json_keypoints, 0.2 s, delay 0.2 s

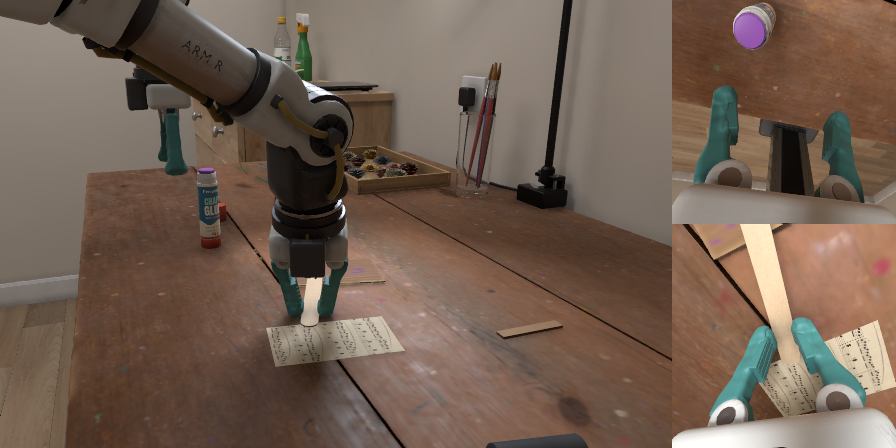R 608 -6 15, 8 21 -97, 93 -36 0, 14. L 502 205 133, 0 0 -100, 0 -100 0, 72. Camera 433 -519 270, 35 89 -30, 93 -37 1
{"right": {"points": [598.6, -31.5, 131.8, 592.6, -0.2, 14.9, 624.2, -12.6, 14.9]}, "left": {"points": [502.0, 205.0, 252.9, 502.0, 159.0, 132.9, 502.0, 251.0, 132.9]}}

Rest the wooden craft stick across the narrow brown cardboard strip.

{"right": {"points": [602.7, -37.7, 153.5, 601.3, -6.5, 36.6, 629.4, -19.2, 36.9]}, "left": {"points": [502.9, 205.1, 252.4, 502.9, 159.1, 132.4, 503.0, 251.1, 132.4]}}
